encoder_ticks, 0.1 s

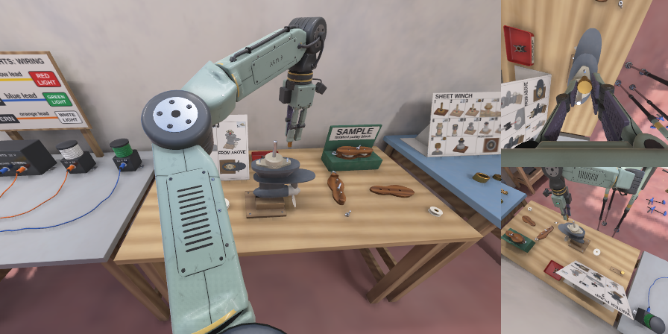R joints -29 122 83 70 -118 -106 -157, 766 -109 1101, 1 0 -100, -94 -34 -1, 23. Torso joints 619. Base. Head 2 37. Camera 243 3 1362, 80 2 -60, 3 -100 0
1713,3433,2991,2845,702,843,264,23,619,0,0,2048,2068,2471

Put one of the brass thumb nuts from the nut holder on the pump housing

1710,3440,3013,2852,685,860,205,0,618,0,0,2048,2068,2471
